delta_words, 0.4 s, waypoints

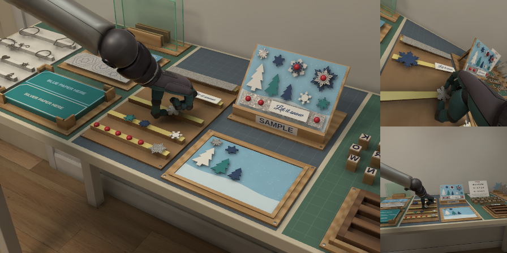R -47 636 946, 3 100 1, 89 -4 45, 20, tips 17 22 107, 17 71 108, 6 43 74, -10 40 66, -21 39 59. Base. Camera 644, -1 58 81, 100 2 0

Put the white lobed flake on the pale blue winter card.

R right 0 tipaway 0 close 5t500502499i501495499m500500500r500500500l500500500 B500500500
